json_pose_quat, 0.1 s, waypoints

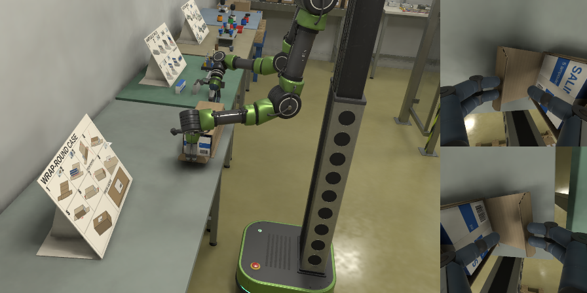R 462 -232 52, 2 24 -97, -7 -97 -24, 41, tips 0 -29 130, 12 28 131, -12 29 130. L 458 236 52, 2 -24 -97, 9 -97 24, 41, tips 0 29 130, 12 -28 130, -12 -29 130. Base. Camera 163 1673 908, 11 -87 -49, -98 -16 6
{"right": {"position": [0.462, -0.232, 0.052], "rotation": [0.121, -0.992, 0.037, -0.004], "gripper": 0.041, "thumb": [0.000, -0.029, 0.130], "index": [0.012, 0.028, 0.131], "middle": [-0.012, 0.029, 0.130]}, "left": {"position": [0.458, 0.236, 0.052], "rotation": [0.119, 0.992, 0.047, 0.005], "gripper": 0.041, "thumb": [0.000, 0.029, 0.130], "index": [0.012, -0.028, 0.130], "middle": [-0.012, -0.029, 0.130]}, "base": [0.000, 0.000, 0.000]}

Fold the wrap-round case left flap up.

{"right": {"position": [0.462, -0.216, 0.079], "rotation": [0.204, -0.978, 0.037, -0.009], "gripper": 0.039, "thumb": [0.000, -0.030, 0.130], "middle": [-0.012, 0.024, 0.129]}, "left": {"position": [0.458, 0.220, 0.079], "rotation": [0.202, 0.978, 0.047, 0.008], "gripper": 0.039, "index": [0.012, -0.028, 0.131], "middle": [-0.012, -0.025, 0.130]}, "base": [0.000, -0.001, 0.000]}
